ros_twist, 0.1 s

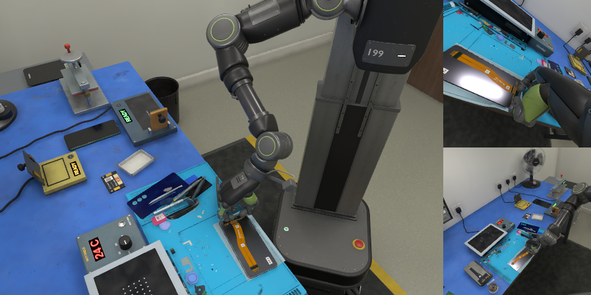R 424 -282 770, 7 12 -99, 48 -87 -7, 5, tips 19 36 97, 21 65 97, 6 50 71, -12 46 64, -26 44 58. Camera 934 -178 1502, -70 -19 -69, -26 97 -1

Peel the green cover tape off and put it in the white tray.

twist: {linear: {x: -0.005, y: 0.003, z: -0.008}, angular: {x: 0.00, y: 0.00, z: 0.00}}
gripper: {position: 0.005}
thumb: {thumb_x: 0.000, thumb_y: 0.000, thumb_z: 0.000}
index: {index_x: 0.000, index_y: 0.000, index_z: 0.000}
middle: {middle_x: 0.000, middle_y: 0.000, middle_z: 0.000}
ring: {ring_x: 0.000, ring_y: 0.000, ring_z: 0.000}
little: {little_x: 0.000, little_y: 0.000, little_z: 0.000}
